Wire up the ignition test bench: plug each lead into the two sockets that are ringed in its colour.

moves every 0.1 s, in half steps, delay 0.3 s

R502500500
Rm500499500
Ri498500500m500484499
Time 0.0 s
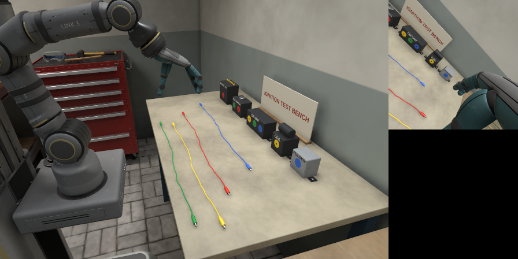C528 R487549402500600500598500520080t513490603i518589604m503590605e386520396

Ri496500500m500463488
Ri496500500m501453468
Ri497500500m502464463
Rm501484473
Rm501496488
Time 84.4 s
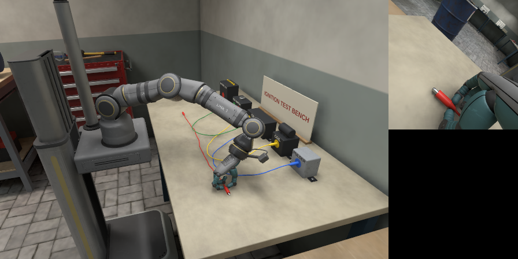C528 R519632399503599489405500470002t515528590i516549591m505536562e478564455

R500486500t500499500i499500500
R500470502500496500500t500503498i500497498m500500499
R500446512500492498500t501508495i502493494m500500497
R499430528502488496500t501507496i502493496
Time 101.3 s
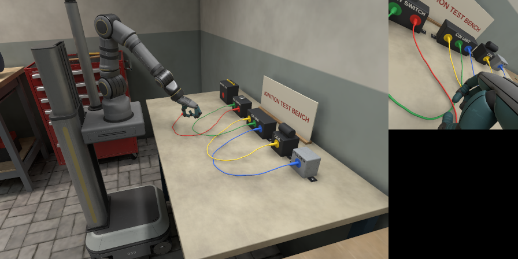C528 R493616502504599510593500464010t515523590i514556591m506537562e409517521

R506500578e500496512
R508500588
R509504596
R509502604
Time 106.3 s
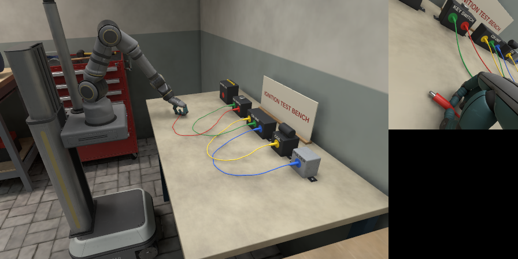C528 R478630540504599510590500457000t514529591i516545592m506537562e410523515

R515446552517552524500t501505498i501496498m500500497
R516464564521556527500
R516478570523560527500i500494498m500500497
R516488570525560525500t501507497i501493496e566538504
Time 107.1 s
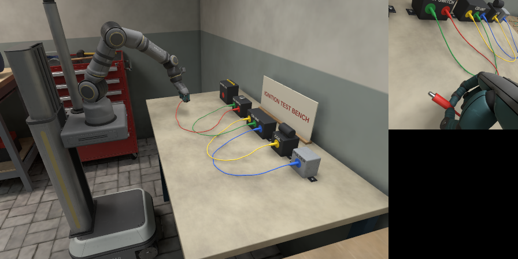C528 R482617557493595531551530419000t514530590i520544591m506537555e417528517

R516496568526548509500t503511494
R511498548518532504500i502489493
hold
Rt502509496i502491495
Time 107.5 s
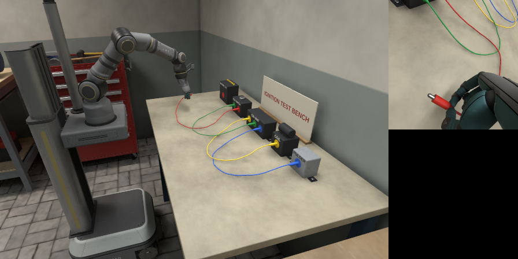C528 R485616570497588547521547414000t514531590i516544591m506538553e425534520

R502498500t501506498i501494497
Rt502505498i501495497
hold
Ri501494497
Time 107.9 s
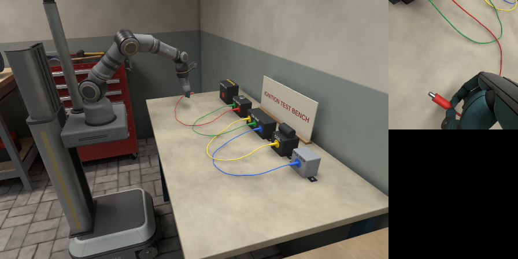C528 R486615573500586551514551415000t513530590i516544592m506538553e426535521

B505500500
B517500500
B533500500
B544500500
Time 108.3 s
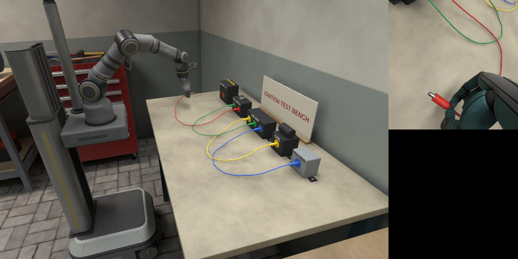C528 R486615574500586551514551415000t514530590i516544592m506538553e426535521

B546499501
B538499501
B522500500
hold
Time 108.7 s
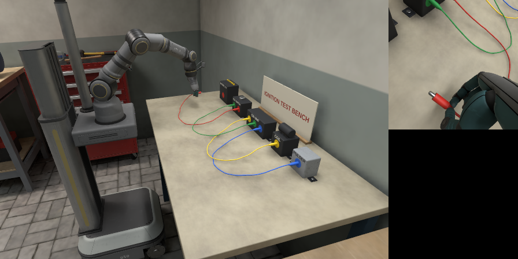C528 R502616578500586551514551415000t514530590i516544592m506538553e442535525

hold
hold
hold
hold
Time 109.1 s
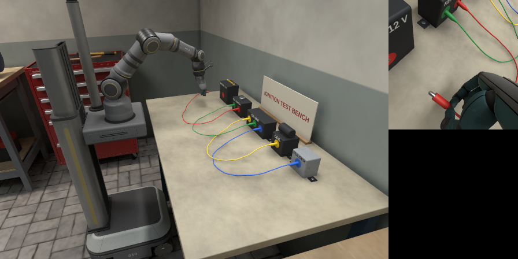C528 R507615579500586551514551415000t514530590i516544592m506538553e447535527

hold
R502502500
R512512502
R526524505
R542534509
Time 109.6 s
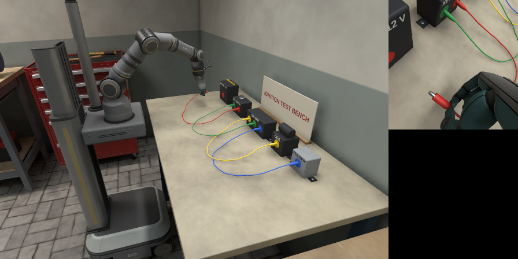C528 R507615579500586551514551415000t514530590i516544592m506538553e447535527

R552534511
R556526514
R552518511t501507497i501493496
R536508507t501508496i502492495
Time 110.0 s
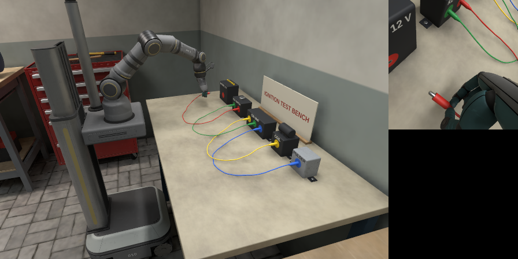C528 R511619580500586551514551415000t514530590i516544592m506538553e452540529

Rt501509495i502491494
R506500500t501506498i501494497
hold
hold
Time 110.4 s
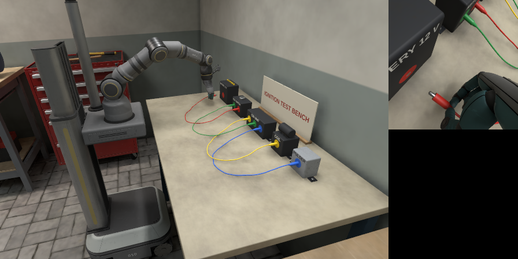C528 R519623582500586551514551415000t514530590i516544592m506538553e456546532

Rt501506497i501494496
R506498500498500502500
R518498501498502504500
R526498503498502508500
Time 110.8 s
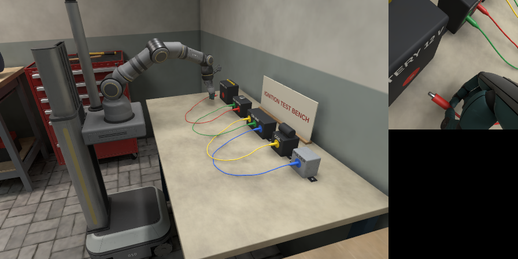C528 R520623582500586551514551415000t514530591i516544592m506538553e456546532

R532500503498502510500
R528500503498500508500
R524500503498500506500
R518500503
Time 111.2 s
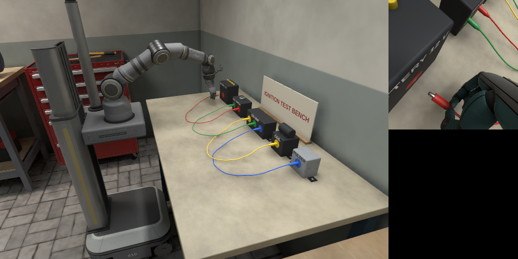C528 R522622583498587550512550414000t514530591i516544592m506538553e458551535

R514500502
R512500500
R510498500
R510498502
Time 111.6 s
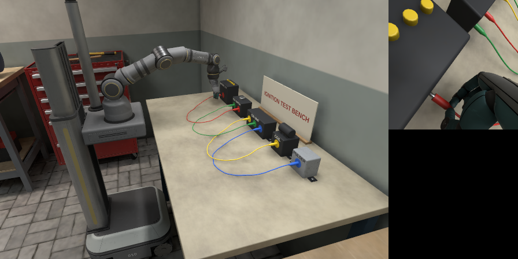C528 R527623583495587549510549414000t514530591i516544592m506538553e460557538

R510498502
hold
R508498500t502507497i502493496
Rt502509496i502491495
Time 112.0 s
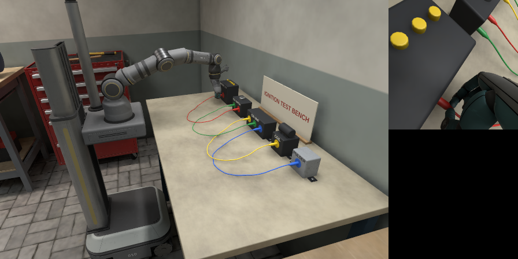C528 R528623584495587549510549414000t514530591i516544592m506538553e460559540

R504500500t502510495i501490494
Rt502511494i500489492
Rt503512494i502488492
Rt503512493i502488492
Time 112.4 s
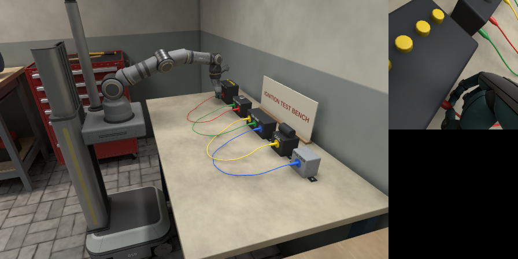C528 R528622584495587549510549414000t513531591i517544593m506538553e461560540

Rt504514491i503486490
R506498502t505521486i505481484
R510498502502500500500t505522485i505480483
R514498504
R518498505
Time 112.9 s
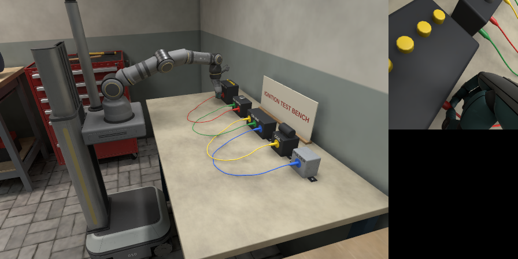C528 R529623584495587549510549414000t513531590i516544592m506538553e461560540

R520498505
R520498503
R508498502
R502498500
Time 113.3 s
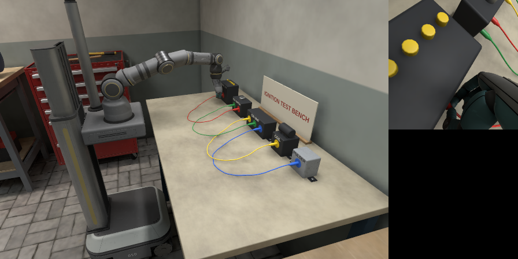C528 R530623584495587550510550414000t512532591i516544592m506538553e461563542

hold
hold
R502498500
hold
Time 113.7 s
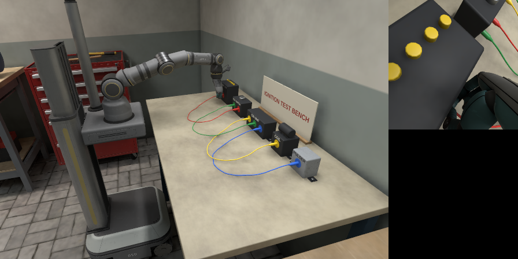C528 R530623584495587550510550414000t512532591i516544592m506538553e461562542

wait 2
R500498498t505519486i504482485m500500501
R498498498t504508494i502494494m500500502
R496496498t502492499i499510499m500500506
R494492498t501486501i498516500m500499509
R488478494t500484502i496517500
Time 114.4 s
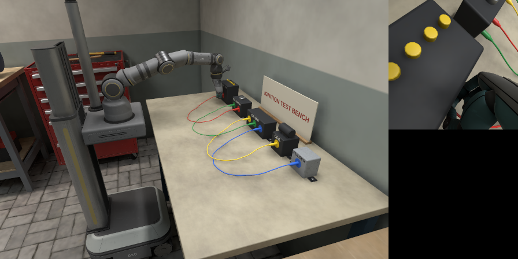C528 R530623584495587550510550414000t513532591i517544592m506538553e461561541

R476464493t499491501i497510500
R462446489i498503500
R450432485t500501499i499499500e471426457
R435418480
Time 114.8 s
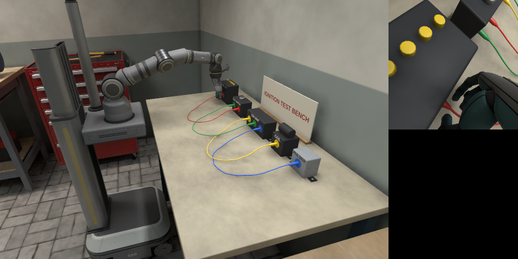C528 R528620584495587550510550414019t514518591i515561591m506537562e460557539

R421410476
R407408475
R401408473
R401414473
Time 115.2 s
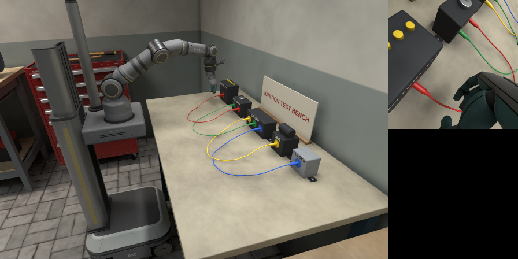C528 R518607581496587550511550414018t514518591i514560591m506537562e454543532

R407418473
R419430476
R433442480
R456462489
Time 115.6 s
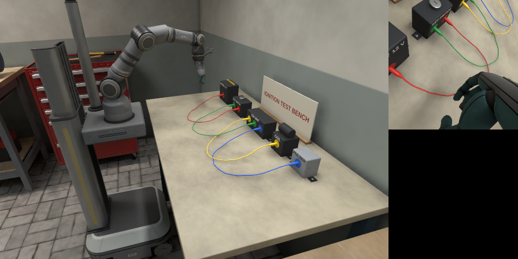C528 R502593577496587550511550414018t514518591i514560591m506537562e439528526

hold
hold
hold
hold
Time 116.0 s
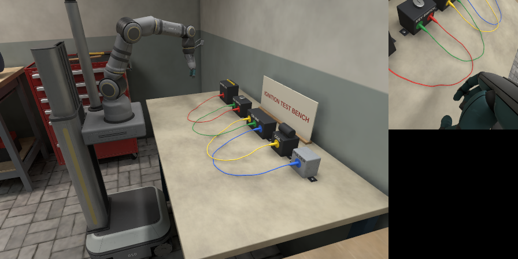C528 R493585575496587550511550414018t514518591i514560591m506537562e429522524

hold
hold
hold
hold
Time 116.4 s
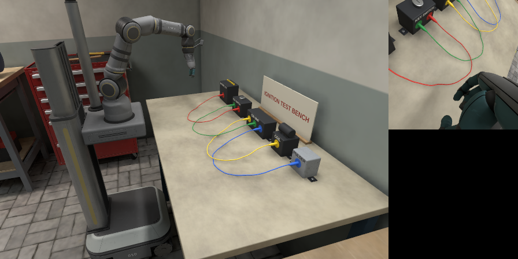C528 R493585575495587550510550414018t514518591i514560591m506537562e429522524

hold
hold
hold
hold
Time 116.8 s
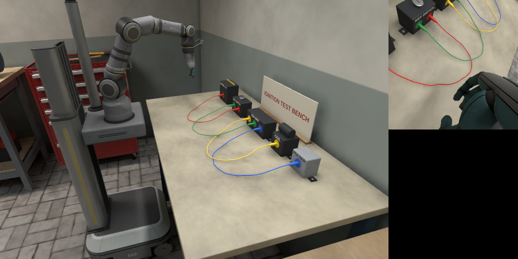C528 R493585575495587550510550414018t514518591i514560591m506537562e429522524

done
